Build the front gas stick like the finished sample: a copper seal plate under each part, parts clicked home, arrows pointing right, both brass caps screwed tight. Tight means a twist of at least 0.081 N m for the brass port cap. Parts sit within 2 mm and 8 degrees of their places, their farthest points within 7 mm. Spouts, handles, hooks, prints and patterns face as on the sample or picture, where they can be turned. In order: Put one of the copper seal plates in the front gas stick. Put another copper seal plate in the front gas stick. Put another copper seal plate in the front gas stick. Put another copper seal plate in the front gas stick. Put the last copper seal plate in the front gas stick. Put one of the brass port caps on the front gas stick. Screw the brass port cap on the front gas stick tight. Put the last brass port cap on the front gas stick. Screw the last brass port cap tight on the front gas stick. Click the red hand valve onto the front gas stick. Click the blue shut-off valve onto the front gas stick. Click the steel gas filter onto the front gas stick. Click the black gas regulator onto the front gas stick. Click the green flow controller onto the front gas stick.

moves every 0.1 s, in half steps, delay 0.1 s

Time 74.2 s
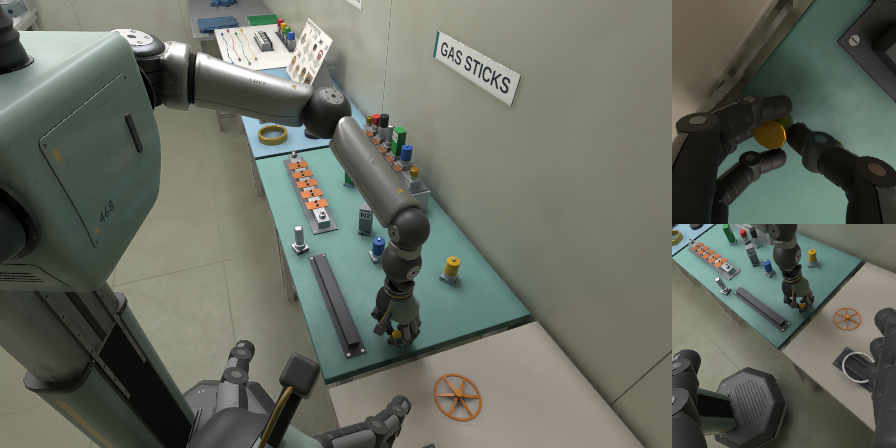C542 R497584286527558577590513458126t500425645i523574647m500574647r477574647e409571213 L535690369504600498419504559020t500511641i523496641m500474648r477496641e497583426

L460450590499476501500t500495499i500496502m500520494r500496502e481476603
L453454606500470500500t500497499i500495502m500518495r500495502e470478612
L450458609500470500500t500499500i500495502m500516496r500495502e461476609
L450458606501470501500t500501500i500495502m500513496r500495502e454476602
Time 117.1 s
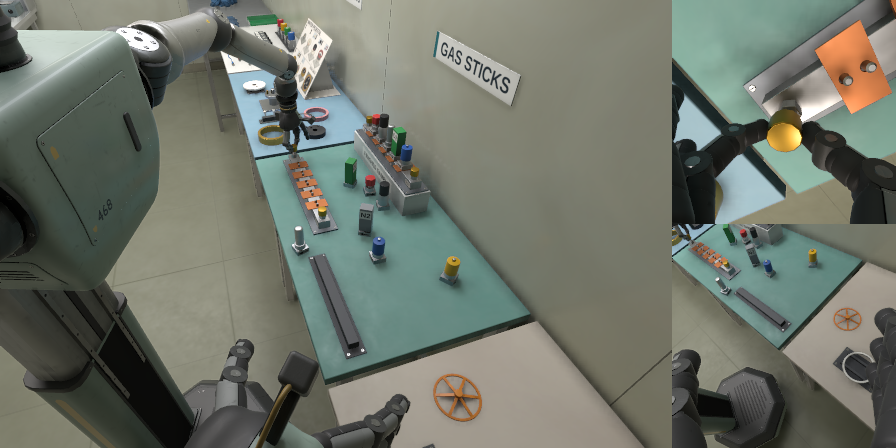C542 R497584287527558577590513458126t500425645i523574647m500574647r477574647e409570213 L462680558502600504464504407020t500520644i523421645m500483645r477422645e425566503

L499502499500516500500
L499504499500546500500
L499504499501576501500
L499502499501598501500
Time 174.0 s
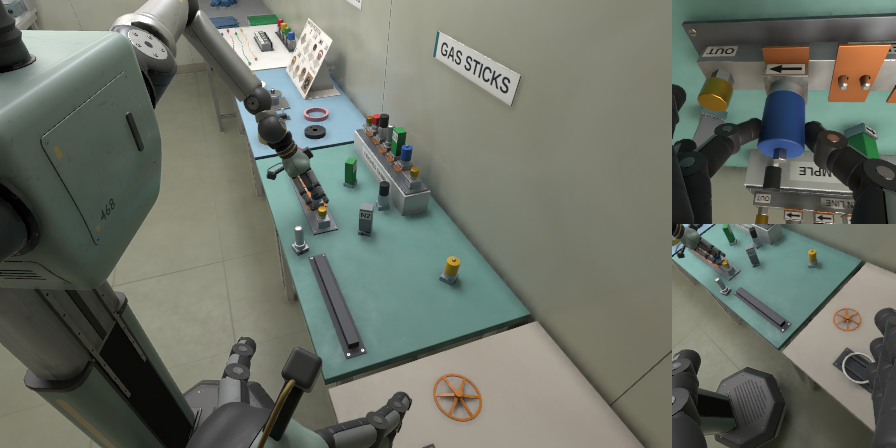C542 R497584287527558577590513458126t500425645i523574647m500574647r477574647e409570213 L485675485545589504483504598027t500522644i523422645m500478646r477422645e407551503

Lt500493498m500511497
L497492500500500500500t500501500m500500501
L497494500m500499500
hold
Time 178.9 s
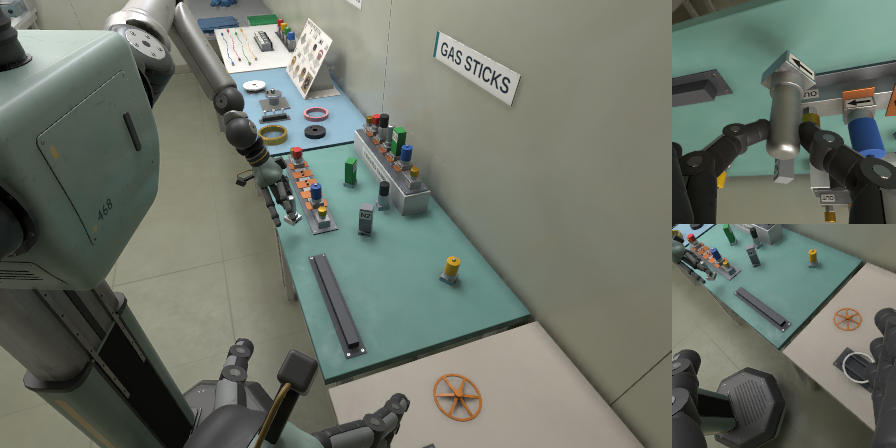C542 R496584287527558577590513458126t500425645i523574647m500574647r477574647e409570213 L467666462543590500497502600017t500518644i523411640m500484646r477414641e398544501

L478456609499438501500e452456477
L492458609501440501500e473472484
L521474609501440501500e507500501
L543494603500442500500e537528517
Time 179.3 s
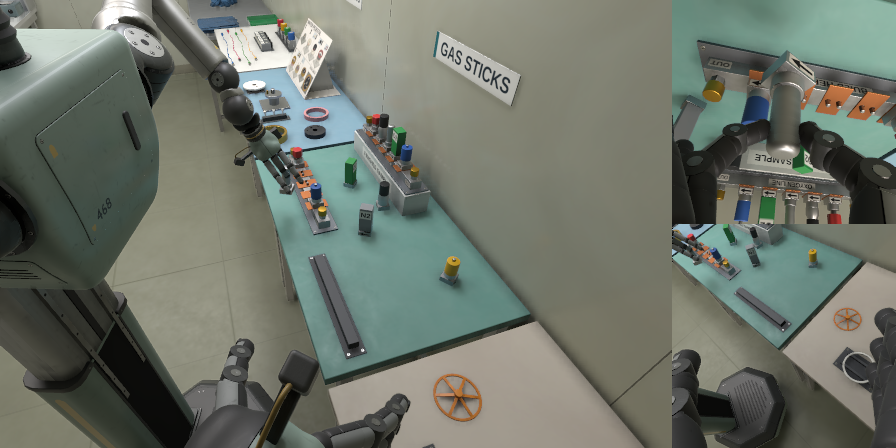C542 R497584287527558577590513458126t500425645i523574647m500574647r477574647e409570213 L463657487538591519452501588017t500518644i523413641m500484646r477421645e388535497

L550522594500448500500
L546540578500456500500
L532540555500468500500
L518526535500478500500
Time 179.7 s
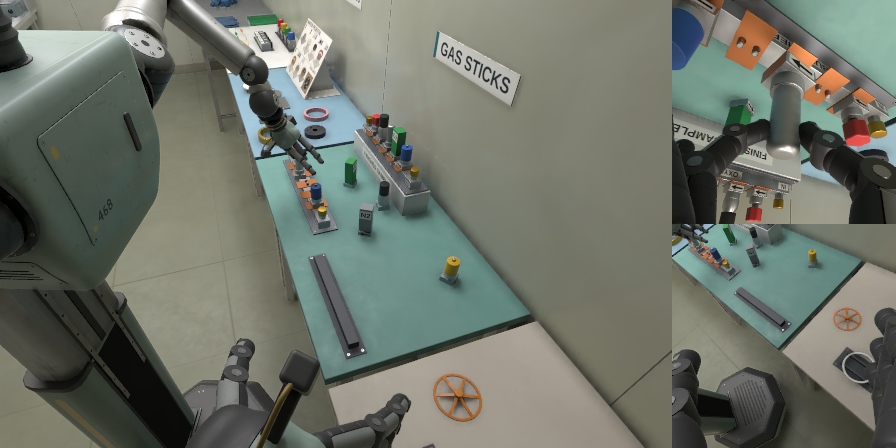C542 R497584287527558577590513458126t500425645i523574647m500574647r477574647e409570212 L473661507528591531423501564017t500518644i523413641m500484646r477421645e398543501

L506510514
L500500500501498499500
hold
hold
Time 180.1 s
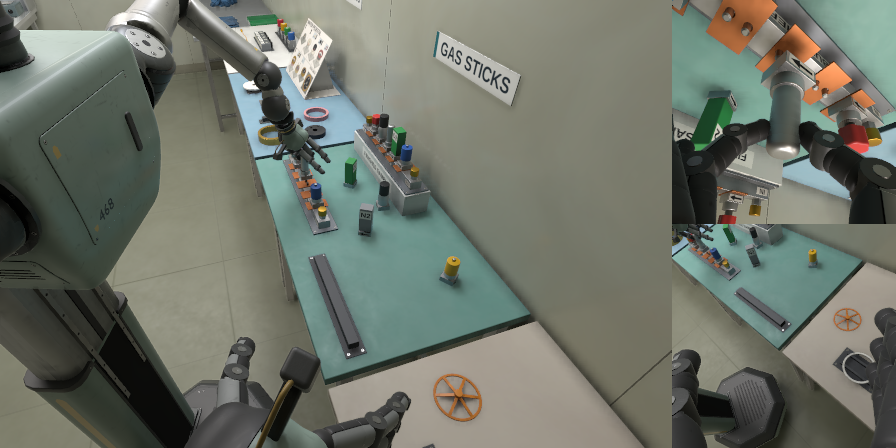C542 R497584287527558577590513458126t500425645i523574647m500574647r477574647e409570213 L476665512524591534417501556017t500518644i523413641m500484646r477421645e403547502

hold
hold
hold
hold
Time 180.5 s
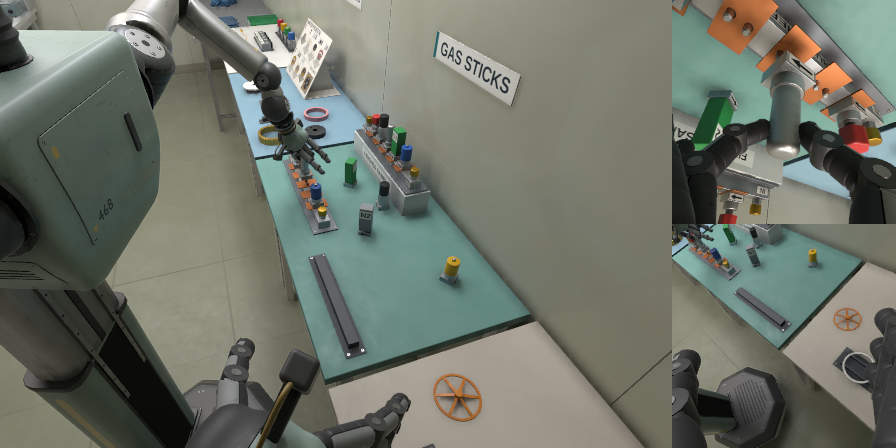C542 R497584287527558577590513458126t500425645i523574647m500574647r477574647e409570213 L476665512525591534417501556017t500518644i523413641m500484646r477421645e403547502

hold
L499506499500502497500
L500516500499504496500
L499520501499504496500
L497516500
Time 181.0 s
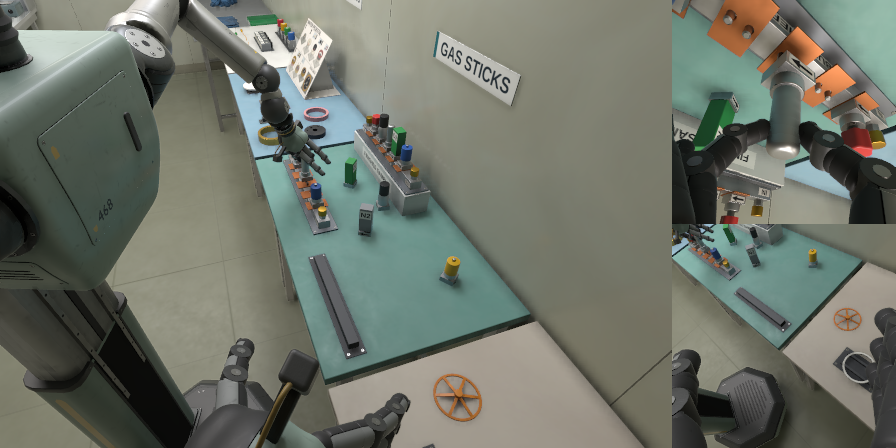C542 R497584287527558577590513458126t500425645i523574647m500574647r477574647e409570213 L476667512526590533418503557017t500518644i523413641m500484646r477421645e404547503

L496516499
L497514497
L499510499
hold
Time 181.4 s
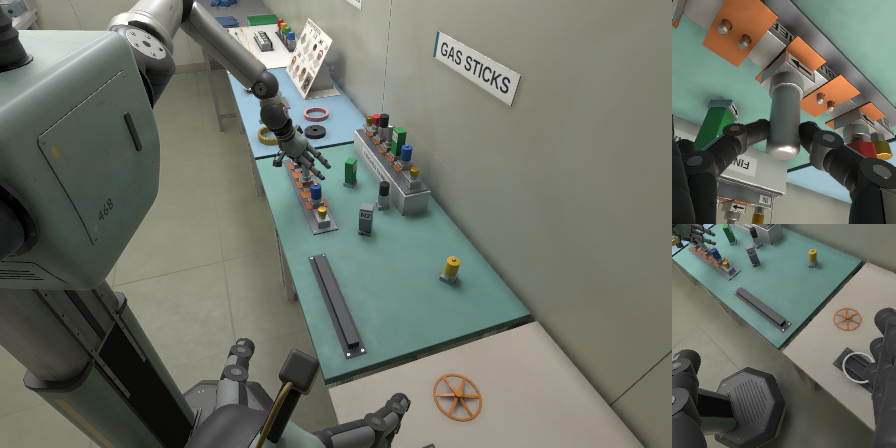C542 R497584287527558577590513458126t500425645i523574647m500574647r477574647e409570213 L476671512528590533418504558017t500518644i523413641m500484646r477421645e405549503

hold
L497506500
L497512500
L497518500
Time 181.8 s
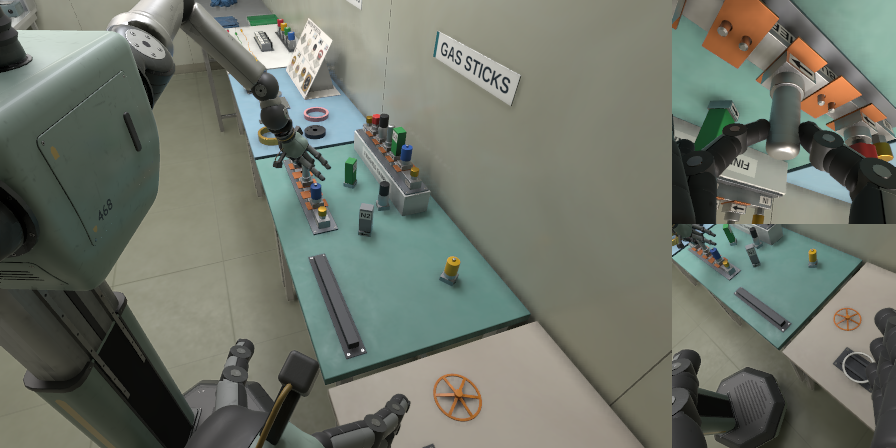C542 R497584287527558577590513458126t500425645i523574647m500574647r477574647e409570213 L476671512528590533418504558017t500518643i523413641m500483646r477421645e406549503

L497522500
L497526500
L496530501
L496530501
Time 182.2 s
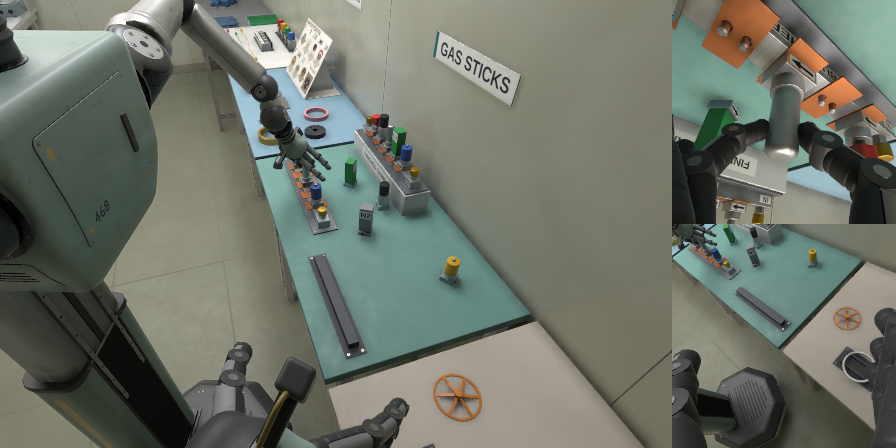C542 R496584286527558577590513458126t500425645i523574647m500574647r477574647e409570212 L476672512528590534418504557017t500517643i523413641m500483646r477421645e406550503

L496526501
L496518501
L496508501
L497498503
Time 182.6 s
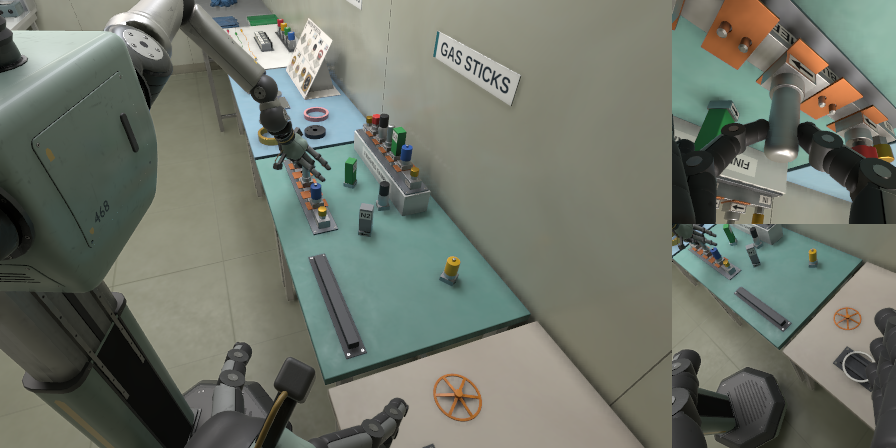C542 R496584286527558577590513458126t500425645i523574647m500574647r477574647e409570212 L476672512529590534418504558016t500517643i523413641m500483645r477421645e406550503

L497490503
L497490503
hold
hold
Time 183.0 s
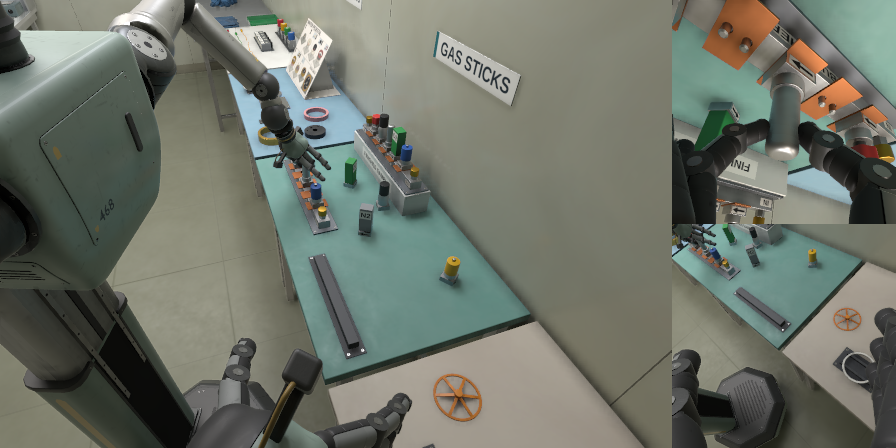C542 R497584287527558577590513458126t500425645i523574647m500574647r477574647e409570212 L476671512527591532419504558017t500518643i523413641m500483646r477421645e406549503

hold
L497494503t500477489m500536479r500501500
Lt500492497m500514495r500501500
Lt500501500m500500501r500499500
Lm500500499r500499500
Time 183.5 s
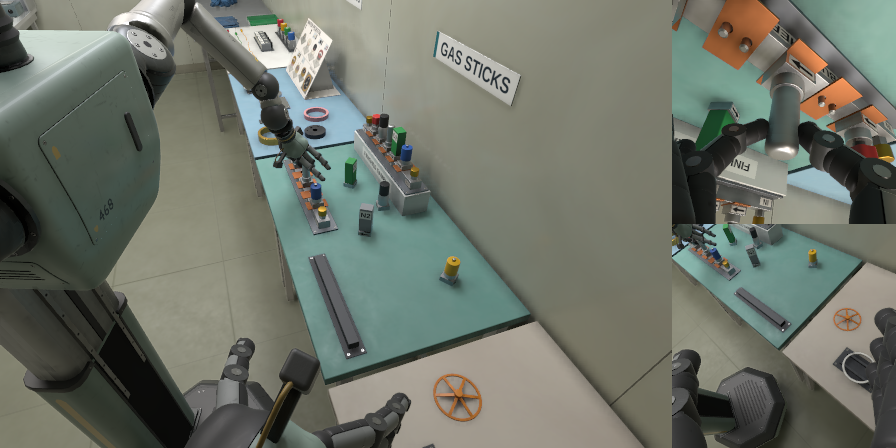C542 R497584287527558577590513458126t500425645i523574647m500574647r477574647e409570213 L476671512528590533418504558019t500518643i523413641m500482646r477422645e406549503

Lt500501500m500501499
L499494501t500501500m500501499
L499478501t500503500m500499499
L501458499500502500500t500509500i500495496m500494499r500493496
